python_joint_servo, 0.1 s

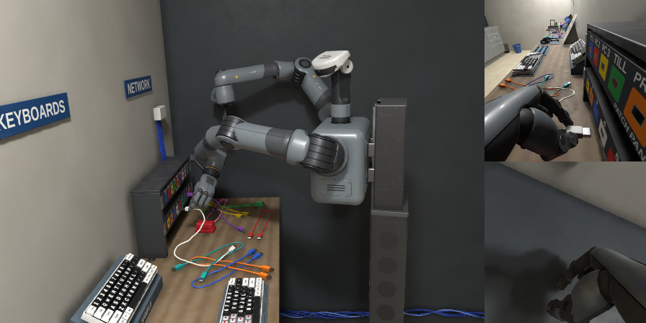R joints 136 61 -118 90 -129 102 -158, 594 -342 461, -16 -96 -24, 97 -20 15, 9, tips 25 28 124, 25 64 124, 6 44 75, -13 40 67. L joints 104 16 -113 57 -86 102 7, 595 70 110, 46 29 -84, 54 -84 0, 0, tips 22 -39 123, 25 -65 126, 6 -43 75, -13 -40 67. Torso joints 605. Base. Camera -138 1452 674, 34 -91 -25, -94 -34 -5
right.servo_j([2.366, 1.073, -2.067, 1.578, -2.248, 1.776, -2.757])
right.gripper.move(0.009)
right.move_thumb(0.025, 0.028, 0.124)
right.move_index(0.025, 0.064, 0.124)
right.move_middle(0.006, 0.044, 0.075)
right.move_ring(-0.013, 0.040, 0.067)
left.servo_j([1.814, 0.286, -1.970, 1.001, -1.501, 1.779, 0.123])
left.gripper.move(0.000)
left.move_thumb(0.022, -0.039, 0.123)
left.move_index(0.025, -0.065, 0.126)
left.move_middle(0.006, -0.043, 0.075)
left.move_ring(-0.013, -0.040, 0.067)
torso.move(0.605)
base.move(0.000, 0.000, 0.000)

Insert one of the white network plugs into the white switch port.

right.servo_j([2.365, 1.072, -2.067, 1.577, -2.248, 1.775, -2.756])
right.gripper.move(0.010)
right.move_index(0.026, 0.064, 0.124)
right.move_ring(-0.013, 0.041, 0.067)
left.servo_j([1.797, 0.239, -1.982, 0.911, -1.500, 1.809, 0.101])
left.move_thumb(0.024, -0.055, 0.116)
left.move_index(0.024, -0.051, 0.121)
